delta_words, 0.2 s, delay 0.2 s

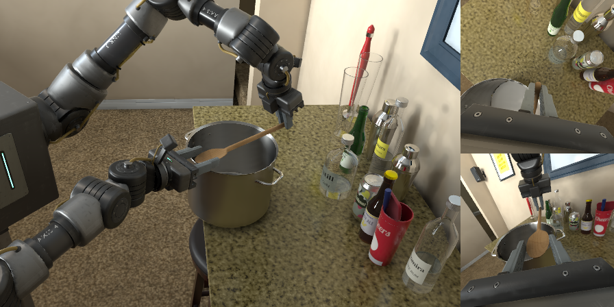R -24 603 792, 70 18 69, 71 0 -71, 47. L 175 604 957, 29 92 25, 64 1 -77, 12. Camera 865, 3 60 80, 100 -5 0

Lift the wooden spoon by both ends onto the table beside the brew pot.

R right 21 down 4 near 52 cw 10 close 9 L right 48 down 4 near 92 cw 11 close 12
